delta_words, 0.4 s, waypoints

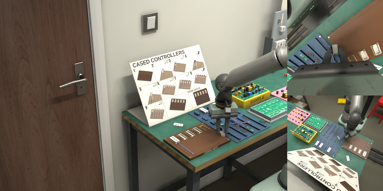R 318 829 1300, 4 100 2, -100 4 -7, 24. Camera 857, -1 45 89, 100 2 0

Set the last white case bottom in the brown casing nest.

R down 4 tipaway 0
